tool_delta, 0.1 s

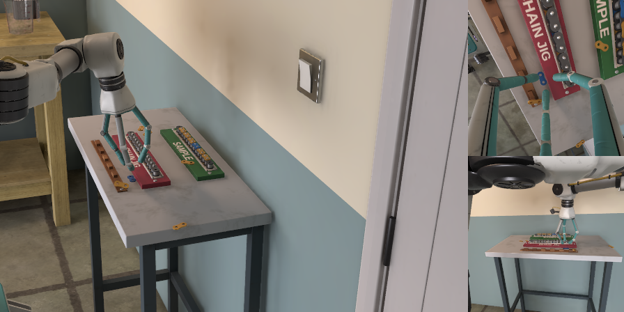R -229 710 1562, 17 98 9, 88 -11 -47, 31, tips 0 -22 199, 19 11 199, -19 11 199. Base. Camera 756, 1 40 92, 100 -3 0

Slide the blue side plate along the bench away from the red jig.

R505496507515513500500i500500500m500500500 B500500500
